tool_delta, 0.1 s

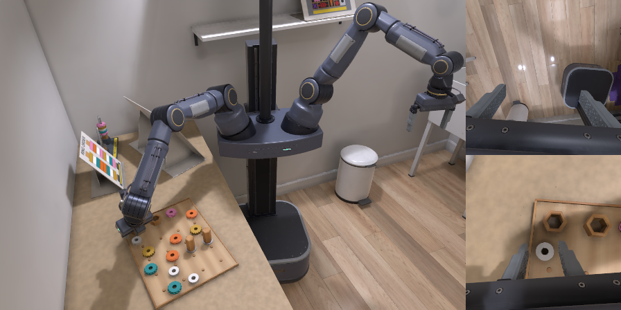R -394 862 798, -33 87 37, 75 0 66, 44. L 645 610 1000, 0 100 0, -100 0 -8, 110. Base. Camera 1730, -3 57 82, 100 5 0

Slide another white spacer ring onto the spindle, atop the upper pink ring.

R501501500 L500500500500500500500 B500500500
